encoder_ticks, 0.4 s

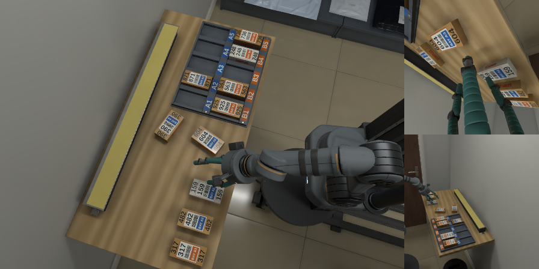R joints -80 78 2 117 -24 32 106, 520 128 23, 55 -11 -83, -81 16 -56, 80. Torso joints 607. Camera 516 374 1028, 3 -34 -94, -99 -10 0
1143,2936,2076,3377,1775,2418,3255,80,607

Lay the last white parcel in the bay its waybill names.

1079,2872,2151,3304,1645,2458,3457,80,607
